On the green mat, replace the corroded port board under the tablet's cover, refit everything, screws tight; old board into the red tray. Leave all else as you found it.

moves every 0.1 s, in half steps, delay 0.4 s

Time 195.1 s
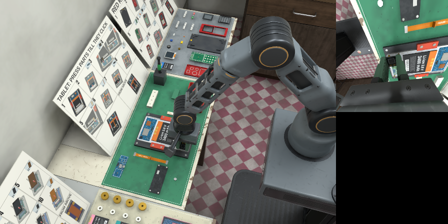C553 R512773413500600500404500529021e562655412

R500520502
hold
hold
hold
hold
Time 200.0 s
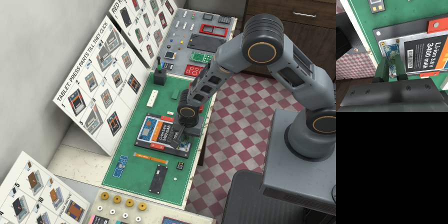C553 R518781431500600500404500529018e560657423

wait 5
R498498500
R498496500
R498492500
R500486500
R500476502
R502464508
R508466537
R514476571
R518488594500498500500
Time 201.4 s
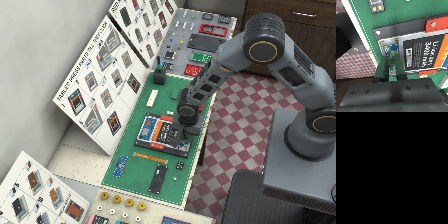C553 R518779431500600500404500529018e562656423

R520496600
R520502602
R520502602501498498500
R520502600502496500500
R518502594
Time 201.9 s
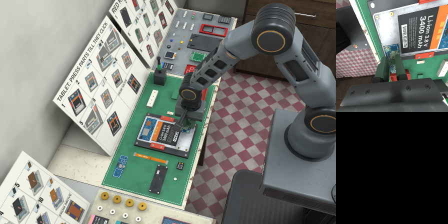C553 R521772447500600499404500528018e567653431

R515500575500498500500
R511500553
R506500531
R503500518
hold
